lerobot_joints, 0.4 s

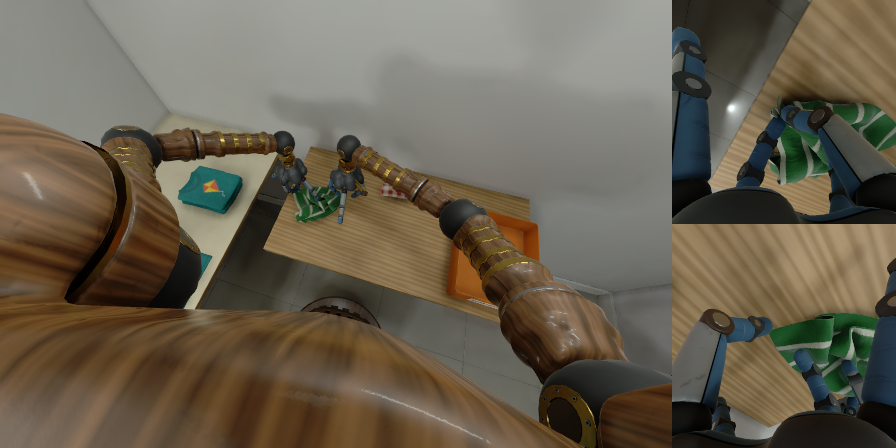R joints 1 50 -78 67 49 -84 -33, 636 145 894, -1 -1 -100, -12 99 0, 46, tips 0 -33 179, 142 0 161, 0 33 179, -145 0 158. L joints 61 69 -120 90 66 -62 -152, 617 378 868, 1 0 -100, 97 -23 1, 0, tips 0 8 179, 124 0 174, 0 -10 178, -115 0 177. Torso joints 557. Base. Camera 96 22 1779, 40 12 -91, 30 -95 0
{"right_j1.pos": 1.3, "right_j2.pos": 49.6, "right_j3.pos": -78.1, "right_j4.pos": 67.2, "right_j5.pos": 48.8, "right_j6.pos": -84.3, "right_j7.pos": -33.0, "right_grip.pos": 24, "right_thumb_x.pos": 0.0, "right_thumb_y.pos": -32.9, "right_thumb_z.pos": 178.5, "right_index_x.pos": 142.3, "right_index_y.pos": 0.2, "right_index_z.pos": 160.9, "right_middle_x.pos": -0.4, "right_middle_y.pos": 32.8, "right_middle_z.pos": 179.2, "right_ring_x.pos": -145.3, "right_ring_y.pos": 0.2, "right_ring_z.pos": 158.2, "left_j1.pos": 60.6, "left_j2.pos": 69.4, "left_j3.pos": -119.5, "left_j4.pos": 90.1, "left_j5.pos": 66.1, "left_j6.pos": -62.2, "left_j7.pos": -152.2, "left_grip.pos": 0, "left_thumb_x.pos": 0.0, "left_thumb_y.pos": 8.3, "left_thumb_z.pos": 179.5, "left_index_x.pos": 123.6, "left_index_y.pos": -0.1, "left_index_z.pos": 174.5, "left_middle_x.pos": -0.3, "left_middle_y.pos": -10.5, "left_middle_z.pos": 178.1, "left_ring_x.pos": -115.3, "left_ring_y.pos": 0.0, "left_ring_z.pos": 177.0, "t1.pos": 557.3, "forward.pos": 0.0, "left.pos": 0.0, "turn_left.pos": 0.0}

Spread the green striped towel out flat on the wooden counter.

{"right_j1.pos": -2.8, "right_j2.pos": 50.5, "right_j3.pos": -75.7, "right_j4.pos": 62.3, "right_j5.pos": 48.9, "right_j6.pos": -82.8, "right_j7.pos": -29.6, "right_grip.pos": 24, "right_thumb_x.pos": 0.0, "right_thumb_y.pos": -33.1, "right_thumb_z.pos": 178.4, "right_index_x.pos": 146.1, "right_index_y.pos": 0.2, "right_index_z.pos": 157.3, "right_middle_x.pos": -0.4, "right_middle_y.pos": 33.3, "right_middle_z.pos": 178.9, "right_ring_x.pos": -146.6, "right_ring_y.pos": 0.2, "right_ring_z.pos": 157.7, "left_j1.pos": 60.5, "left_j2.pos": 69.4, "left_j3.pos": -119.5, "left_j4.pos": 90.2, "left_j5.pos": 66.1, "left_j6.pos": -62.3, "left_j7.pos": -152.1, "left_grip.pos": 0, "left_thumb_x.pos": 0.0, "left_thumb_y.pos": -17.8, "left_thumb_z.pos": 161.0, "left_index_x.pos": 128.6, "left_index_y.pos": -0.1, "left_index_z.pos": 171.0, "left_middle_x.pos": -0.1, "left_middle_y.pos": 24.1, "left_middle_z.pos": 151.8, "left_ring_x.pos": -115.1, "left_ring_y.pos": 0.0, "left_ring_z.pos": 177.1, "t1.pos": 557.3, "forward.pos": 0.0, "left.pos": 0.1, "turn_left.pos": 0.0}
